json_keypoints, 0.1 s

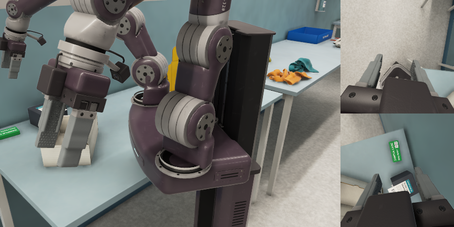R 530 -417 279, 33 -11 -94, 42 -87 25, 71. L 307 335 368, 35 20 -92, 50 -86 0, 60. Base. Camera 252 740 601, -25 -87 -42, -96 26 3
{"right": {"points": [490.0, -404.0, 390.9, 510.9, -377.3, 267.2, 549.1, -456.4, 289.8]}, "left": {"points": [265.6, 310.9, 477.6, 327.3, 300.5, 367.6, 287.1, 369.9, 367.7]}, "base": [0.0, 0.0, 0.000]}

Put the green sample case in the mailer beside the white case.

{"right": {"points": [505.7, -418.5, 340.0, 522.7, -385.6, 217.2, 561.5, -465.6, 234.6]}, "left": {"points": [265.0, 311.3, 477.6, 326.8, 300.9, 367.7, 286.5, 370.3, 367.7]}, "base": [-0.1, 0.1, 0.000]}
